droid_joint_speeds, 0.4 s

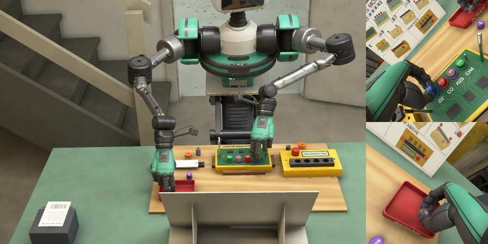R joints 96 39 -97 65 72 -49 35, 706 -249 37, 1 2 -100, 100 0 1, 12, tips 15 31 124, 24 58 125, 6 58 126, -10 43 56, -22 42 51. L joints 113 34 -111 102 66 -55 65, 566 50 76, 0 0 -100, -97 24 0, 12, tips 15 -33 124, 23 -60 125, 7 -60 125, -10 -43 56, -22 -42 50. Torso joints 232. Base. Camera 2077 -64 1151, -85 -8 -53, -6 100 -6

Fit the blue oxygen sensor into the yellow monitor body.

[0.00, -0.01, 0.00, -0.01, 0.00, 0.00, 0.00, 1.00, 0.000, 0.000, 0.000, 0.000, 0.000, 0.000, 0.000, 0.000, 0.000, 0.000, 0.000, 0.000, 0.000, 0.000, 0.000, -0.01, 0.01, 0.00, 0.02, -0.02, 0.01, 0.00, 1.00, 0.000, 0.000, 0.000, 0.000, 0.000, 0.000, 0.000, 0.000, 0.000, 0.000, 0.000, 0.000, 0.000, 0.000, 0.000, 0.000, 0.000, 0.000, 0.000]
